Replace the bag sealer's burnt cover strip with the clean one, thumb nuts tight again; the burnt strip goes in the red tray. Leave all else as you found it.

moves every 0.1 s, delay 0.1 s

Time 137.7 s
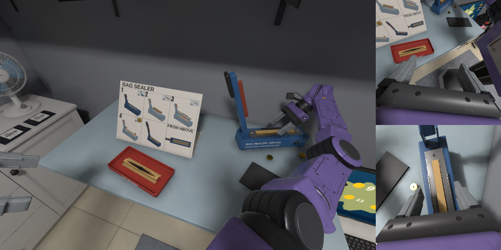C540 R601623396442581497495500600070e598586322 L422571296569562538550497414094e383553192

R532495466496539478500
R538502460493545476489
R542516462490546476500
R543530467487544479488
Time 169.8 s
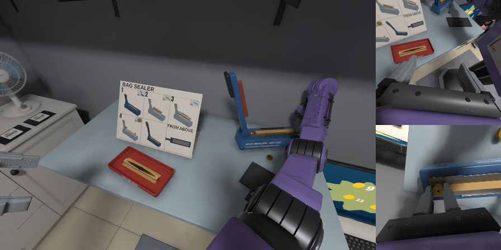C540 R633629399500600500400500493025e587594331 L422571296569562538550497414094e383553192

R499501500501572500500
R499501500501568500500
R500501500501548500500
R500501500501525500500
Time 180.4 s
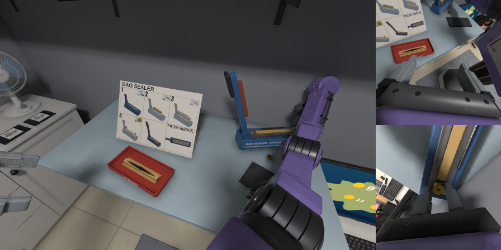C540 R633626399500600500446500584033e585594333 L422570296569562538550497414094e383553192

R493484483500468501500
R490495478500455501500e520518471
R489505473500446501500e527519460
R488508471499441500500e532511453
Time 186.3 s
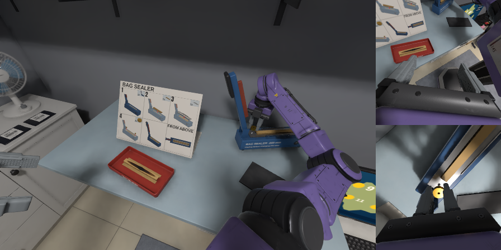C540 R576624395501600500580499439024e598594318 L422571296569562538550497414094e383553192

hold
hold
hold
R501502500
R501504500
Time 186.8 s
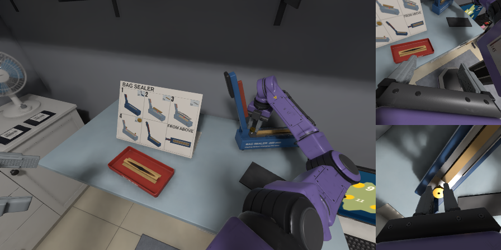C540 R576626396501600500580500439024e598595318 L422571296569562538550497414094e383553192

R501506500
R501507499
R501508499
R500508499
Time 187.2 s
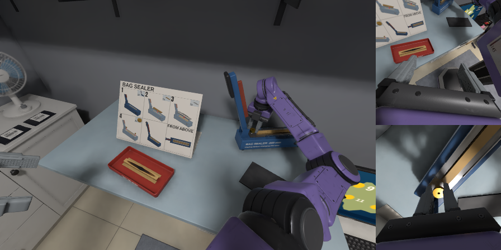C540 R576627396501600500580500439024e598596318 L422571296569562538550497414094e383553192

R500507500
hold
R500501500
hold
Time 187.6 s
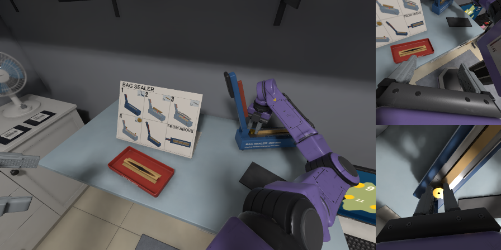C540 R576628396501600501580500439024e598596318 L422571296569562538550497414094e383553193

hold
hold
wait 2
R501501499500523500500
R501501498500546501500
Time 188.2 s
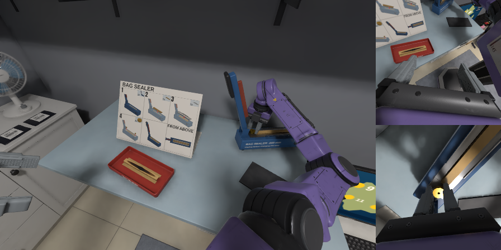C540 R576628396501600500580500439024e598596317 L422571296569562538550497414094e383553192

R502501497500565501500
R501501496500569500500
R500501496500570500500
R500501496501570500500e495511500
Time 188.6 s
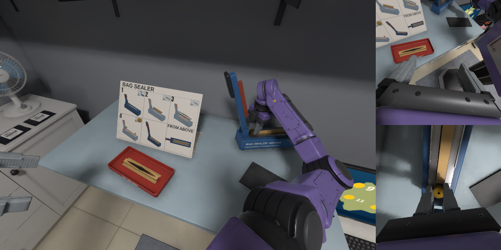C540 R577628395500600500529500404024e597600317 L422571296569562538550497414094e383553192

R499501496501570500500e498506499
R498501496501566500500e501501498
R499501497500547500500e501499499
R499501498500520500510
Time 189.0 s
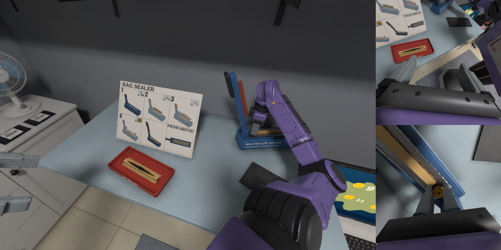C540 R577628394500600500449500414024e595603317 L422571296569562538550497414094e383553192

R500501499500484500509
R501501501500455500500
R502501503500436500500
R501501504500430500500
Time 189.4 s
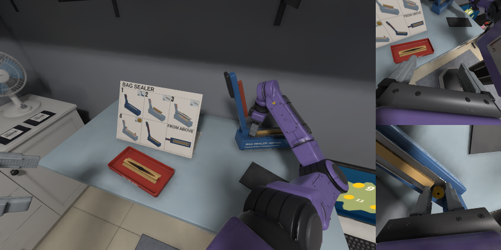C540 R577629394500600500449500414033e596603317 L422571296569562538550497414094e383553193

R500502504500430500500
R499501503500430500500
R498501503499430500500
R498501503500434500500e505482502
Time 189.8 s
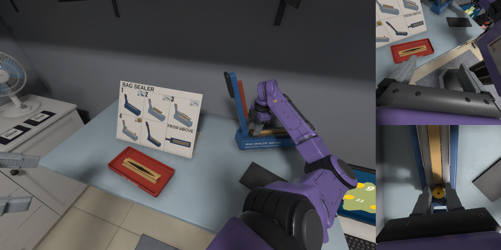C540 R577629395500600500530500405033e598598317 L422571296569562538550497414094e383553192

R498501502500453500500
R499501501500480500483
R501500499500516500500
R502500498500545500500
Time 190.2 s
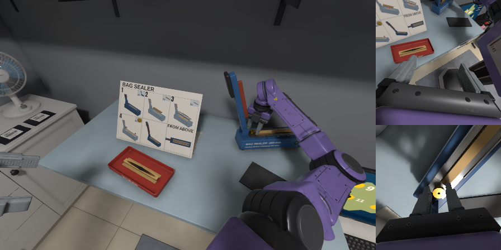C540 R576629396500600500579500439028e599593317 L422571296569562538550497414094e383553192

R502500497501563500500
R502500497501570500500
R501500496501571500500
R500500496501571500500
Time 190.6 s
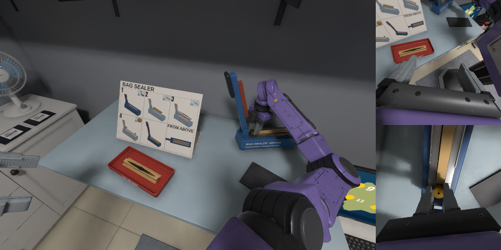C540 R577629395500600500529500404024e598597316 L422571296569562538550497414094e383553192

R499500496501570500500
R499500496501566500500e495510501
R499500497501547501500
R499500498500520501510
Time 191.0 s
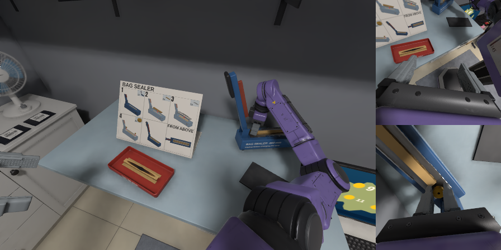C540 R577629393501600500449500414024e596603317 L422571296569562538550497414094e383553192

R500500499500484500509
R501500500500455500500
R502501502500437500500
R501501504500430500500
